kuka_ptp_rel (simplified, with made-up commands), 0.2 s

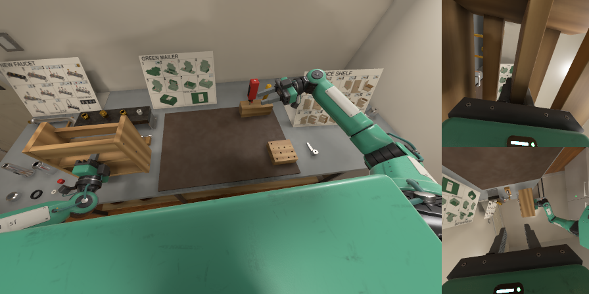R joints 37 52 -33 88 132 -76 -77, 594 -256 280, -2 97 -26, -100 -2 1, 40. L joints 48 84 -102 127 -63 -65 40, 486 414 203, 100 1 -1, 1 -3 100, 18. Torso joints 786. Base. Head -9 58. Camera 124 -8 702, 52 -8 -85, -15 -99 0

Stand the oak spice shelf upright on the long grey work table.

R: PTP_REL {A1 -0.09, A2 -0.03, A3 -0.01, A4 -0.08, A5 -0.01, A6 -0.01, A7 -0.14}
L: PTP_REL {A1 -0.22, A2 -3.55, A3 -3.31, A4 -4.16, A5 -2.17, A6 -2.75, A7 2.24}
L: GRIP(0.0)
SET_torso({t1 1.2})
